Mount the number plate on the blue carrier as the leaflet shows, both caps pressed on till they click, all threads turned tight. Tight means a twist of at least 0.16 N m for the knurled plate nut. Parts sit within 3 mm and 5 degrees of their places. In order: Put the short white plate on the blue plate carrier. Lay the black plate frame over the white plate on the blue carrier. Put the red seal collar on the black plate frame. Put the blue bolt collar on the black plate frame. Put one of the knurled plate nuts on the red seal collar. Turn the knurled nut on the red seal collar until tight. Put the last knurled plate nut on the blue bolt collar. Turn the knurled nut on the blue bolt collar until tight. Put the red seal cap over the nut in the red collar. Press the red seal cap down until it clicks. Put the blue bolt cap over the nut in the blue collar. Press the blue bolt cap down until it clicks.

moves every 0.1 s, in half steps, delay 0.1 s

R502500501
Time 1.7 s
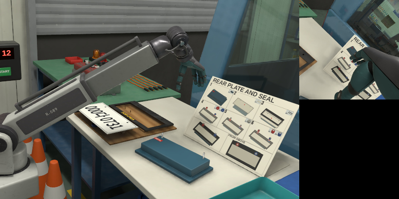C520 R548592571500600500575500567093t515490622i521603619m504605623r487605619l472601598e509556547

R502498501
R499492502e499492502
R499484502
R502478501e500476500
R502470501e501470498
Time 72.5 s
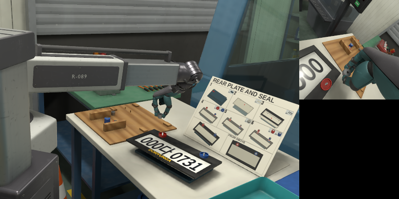C520 R523624567500600502414499551015t515532622i523561623m506561622r492528564l483530557e529572540

R515510470497448500500
R508526484496470501500
R502530493496486501500
hold
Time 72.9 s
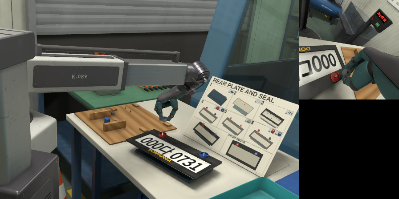C520 R527626560500600501401499516015t515532622i523561623m506561622r492528564l483530557e535574544

R498504501499500498500
hold
hold
R497506500495500497500
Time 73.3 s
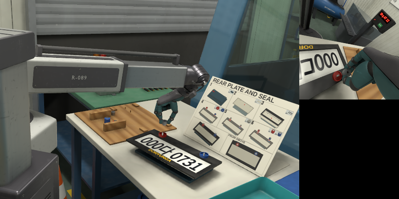C520 R527628560500600500401500514015t515532622i523561623m506561622r492528564l483530557e535576545

R495516497492500496500
R495522497493500498500
R497526500
R498526501
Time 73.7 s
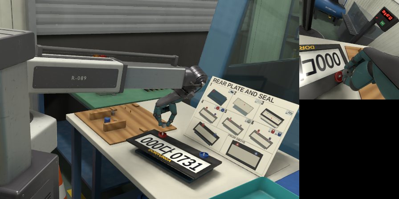C520 R526630559502600497401502514015t515532622i523561623m506561622r492528564l483530557e534578546

R500522503
R501518502
R500516500
R500514500
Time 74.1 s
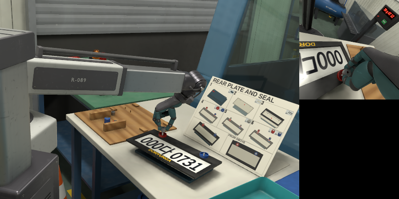C520 R526636559502600496401502514015t515532622i523561623m506561622r492528564l483530557e534582546

R498514501
hold
hold
R501500502
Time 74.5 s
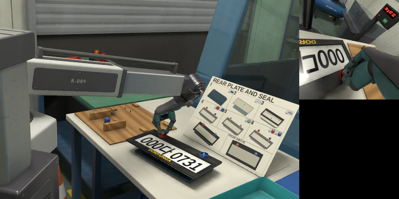C520 R526638559502600496401502514015t515531622i523561623m506561622r492528564l483530557e534584546

hold
R500500500500508500500
R503500500500548500500
R504500499500592500500
R503500498500616500500
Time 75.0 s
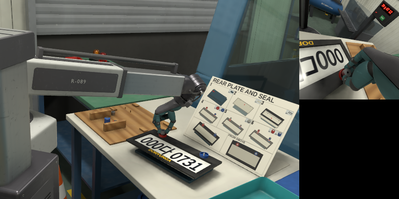C520 R526638559501600496404502527014t514532622i523561623m506561622r492528564l483530557e534584543

R503500498500622500500t503511496i499493498r500501498l501501500
R502500499502622499500
R500500497500620497500
R499500498499620498500
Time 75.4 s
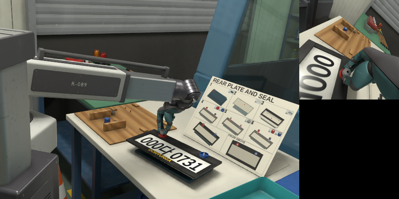C520 R526638559497600496458502591014t515533622i524562623m506562622r492529564l483531556e522584524

R499500498500620500500
R497500500502616499500
R497500500500608497500
R497500500499602498500
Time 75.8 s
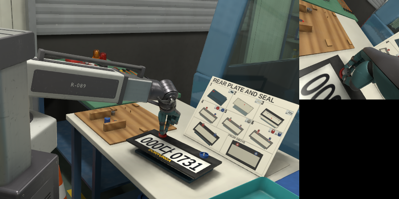C520 R526639559495600499541503591014t516533621i524563623m506562622r492529564l483531556e501583518

R496500501499598498500
R497500502499600498500
R497500502499604498500
R497500502499608498500t501509497i498491498
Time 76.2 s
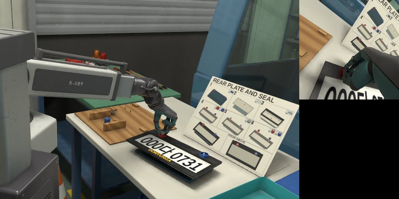C520 R526638559495600503592503539014t516533621i524563623m506561622r492529564l483531556e487582526

R498502504497614500500
R498502504497618500500
R498500504497620500500
R499500506497620500500
